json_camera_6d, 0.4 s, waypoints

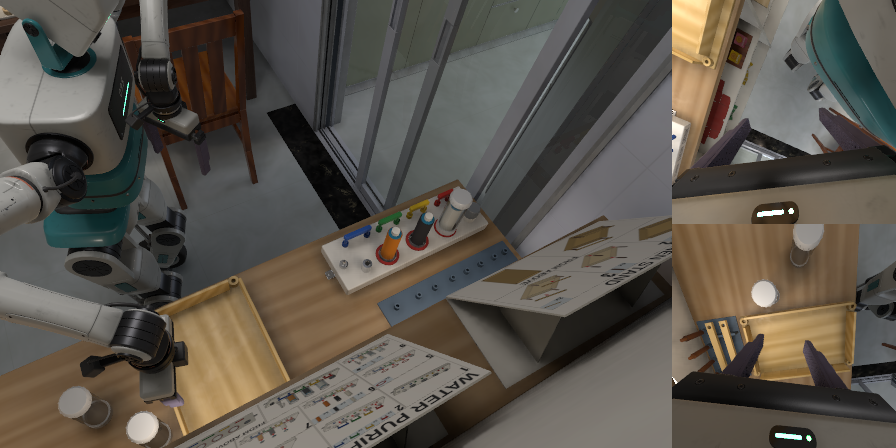R -303 292 885, -9 52 85, -21 -84 49, 74. L -382 -164 1164, -9 52 85, -90 -41 17, 128. Base. Camera 1164, 9 -52 -85
{"right": {"position": [-0.303, 0.292, 0.885], "rotation": [-0.973, 0.136, -0.188, -0.213, -0.843, 0.494], "gripper": 0.074}, "left": {"position": [-0.382, -0.164, 1.164], "rotation": [-0.437, 0.744, -0.505, -0.895, -0.413, 0.166], "gripper": 0.128}, "base": [0.000, 0.000, 0.000]}

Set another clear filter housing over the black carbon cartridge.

{"right": {"position": [-0.329, 0.321, 0.885], "rotation": [-0.717, 0.553, -0.424, -0.690, -0.648, 0.323], "gripper": 0.074}, "left": {"position": [-0.382, -0.164, 1.164], "rotation": [-0.437, 0.745, -0.505, -0.896, -0.413, 0.166], "gripper": 0.128}, "base": [0.000, 0.000, 0.000]}
